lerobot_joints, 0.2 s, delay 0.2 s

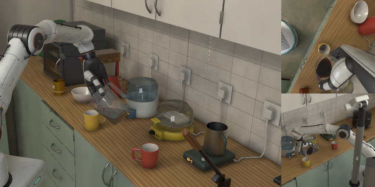R joints -82 44 61 -49 92 -63, 260 608 165, 60 -54 -59, -19 62 -76, 115, tips 21 4 177, 30 148 177, 5 133 178, -18 134 173, -39 133 153. Torso joints 580. Camera 732 -897 797, -18 92 -36, 98 20 3
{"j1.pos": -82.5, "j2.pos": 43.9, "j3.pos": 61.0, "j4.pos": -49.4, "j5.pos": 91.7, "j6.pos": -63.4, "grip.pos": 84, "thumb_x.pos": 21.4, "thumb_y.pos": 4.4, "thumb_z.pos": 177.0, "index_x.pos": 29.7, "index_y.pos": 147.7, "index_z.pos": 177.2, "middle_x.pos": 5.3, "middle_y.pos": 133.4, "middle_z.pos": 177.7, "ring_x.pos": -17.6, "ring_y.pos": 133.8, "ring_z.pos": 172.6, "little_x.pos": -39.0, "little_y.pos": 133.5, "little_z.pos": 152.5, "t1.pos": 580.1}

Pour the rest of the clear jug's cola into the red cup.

{"j1.pos": -84.0, "j2.pos": 45.1, "j3.pos": 60.1, "j4.pos": -53.6, "j5.pos": 93.8, "j6.pos": -62.7, "grip.pos": 73, "thumb_x.pos": 22.6, "thumb_y.pos": 33.7, "thumb_z.pos": 176.4, "index_x.pos": 28.9, "index_y.pos": 130.8, "index_z.pos": 181.9, "middle_x.pos": 5.4, "middle_y.pos": 119.1, "middle_z.pos": 176.8, "ring_x.pos": -17.6, "ring_y.pos": 133.6, "ring_z.pos": 172.6, "little_x.pos": -39.5, "little_y.pos": 135.5, "little_z.pos": 151.7, "t1.pos": 580.2}
